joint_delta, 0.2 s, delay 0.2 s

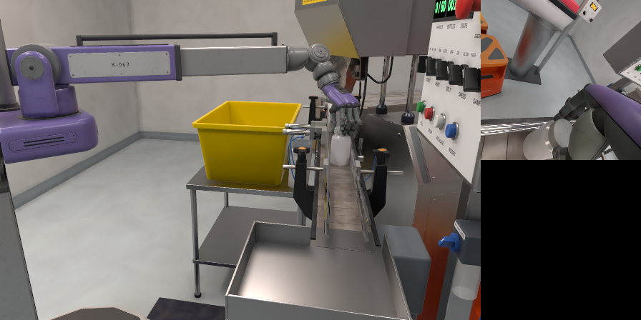R joints 22 90 281 -33 -74 66, 771 -378 103, 0 -1 -100, 12 -99 0, 33, tips 2 19 120, 21 63 122, 5 71 122, -13 64 119, -28 67 108. Torso joints 687. Camera -88 -1136 373, 52 80 -31, 84 -54 0

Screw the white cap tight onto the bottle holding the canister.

R502492501498506506485t517541484i499484495m499488496r500497499l500500500 T499
